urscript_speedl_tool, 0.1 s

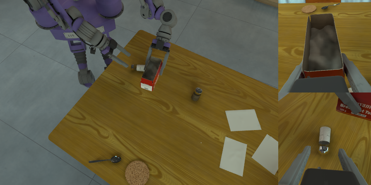R -78 778 612, 68 73 -9, -13 0 -99, 60. L 51 747 523, -29 60 -75, -93 0 36, 65. Camera 1608, -2 88 48, 100 2 0

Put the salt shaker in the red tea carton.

speedl(in_tool([-0.036, -0.001, 0.109, 0.00, 0.00, 0.00]), a=5) # right
rq_move(100) # right
speedl(in_tool([0.000, 0.000, 0.000, 0.00, 0.00, 0.00]), a=5) # left
rq_move(68) # left
